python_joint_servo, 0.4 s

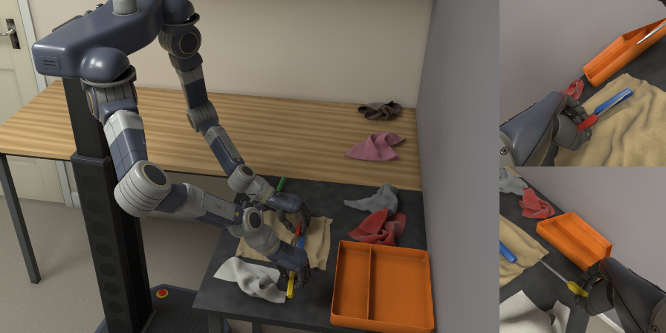R joints 48 72 -127 79 30 -21 69, 539 -211 79, 2 8 -100, 98 21 3, 13, tips 14 32 124, 21 60 125, 4 59 125, -13 57 121, -27 56 109. L joints 53 13 -102 72 -52 -44 87, 495 66 20, 37 2 -93, -93 -4 -37, 15, tips 16 -31 124, 21 -61 125, 4 -61 125, -13 -60 122, -28 -59 110. Torso joints 706. Base. Camera 761 -1295 1129, -25 81 -54, 96 29 -1
right.servo_j([0.843, 1.256, -2.217, 1.371, 0.526, -0.363, 1.213])
right.gripper.move(0.013)
right.move_thumb(0.014, 0.032, 0.124)
right.move_index(0.021, 0.060, 0.125)
right.move_middle(0.004, 0.059, 0.125)
right.move_ring(-0.013, 0.057, 0.121)
right.move_little(-0.027, 0.056, 0.109)
left.servo_j([0.926, 0.228, -1.783, 1.262, -0.908, -0.766, 1.518])
left.gripper.move(0.015)
left.move_thumb(0.016, -0.031, 0.124)
left.move_index(0.021, -0.061, 0.125)
left.move_middle(0.004, -0.061, 0.125)
left.move_ring(-0.013, -0.060, 0.122)
left.move_little(-0.028, -0.059, 0.110)
torso.move(0.706)
base.move(0.000, 0.000, 0.000)

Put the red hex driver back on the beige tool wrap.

right.servo_j([0.843, 1.257, -2.217, 1.372, 0.526, -0.363, 1.213])
right.gripper.move(0.000)
right.move_thumb(0.014, 0.051, 0.118)
right.move_index(0.020, 0.049, 0.122)
right.move_middle(0.004, 0.053, 0.123)
right.move_ring(-0.013, 0.056, 0.121)
left.servo_j([0.926, 0.228, -1.783, 1.261, -0.911, -0.766, 1.521])
left.gripper.move(0.026)
left.move_thumb(0.014, -0.026, 0.124)
left.move_index(0.021, -0.066, 0.125)
left.move_middle(0.004, -0.066, 0.125)
left.move_ring(-0.013, -0.068, 0.122)
left.move_little(-0.028, -0.069, 0.110)
